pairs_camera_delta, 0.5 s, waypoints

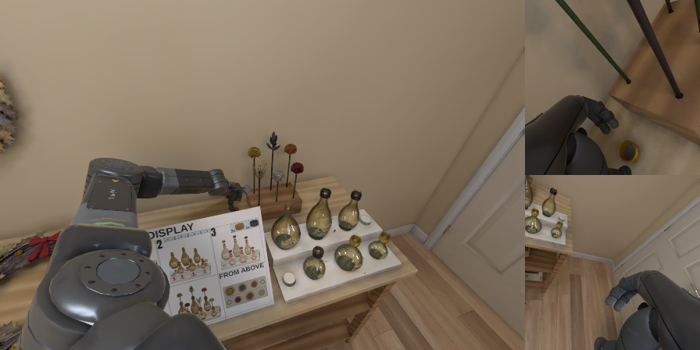R 533 243 61, 0 80 60, 30 -57 76, 43, tips 15 18 124, 24 76 126, 7 76 125, -10 40 66, -21 39 60. L -115 121 913, 0 80 60, -24 59 -78, 52, tips 15 -13 124, 23 -80 125, 6 -80 125, -10 -40 66, -22 -39 60. Base. Head 43 37. Camera 1496, 0 -80 -60

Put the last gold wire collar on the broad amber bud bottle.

R: position x=+0 y=+1 z=+0 rotation rx=-0.1 ry=+0.1 rz=+0.1 grip=+1 thumb thumb_x=+0 thumb_y=+1 thumb_z=+0 index index_x=+0 index_y=-1 index_z=+0 ring ring_x=+0 ring_y=+0 ring_z=+0 little little_x=+0 little_y=+0 little_z=-1 | L: position x=+0 y=+24 z=+18 rotation rx=+0.2 ry=+0.5 rz=+0.5 grip=+1 thumb thumb_x=+0 thumb_y=+0 thumb_z=+0 index index_x=+0 index_y=+0 index_z=+0 ring ring_x=+0 ring_y=-1 ring_z=-1 little little_x=+0 little_y=+0 little_z=+0 | base forward=+0 left=+0 turn_left=+0.0
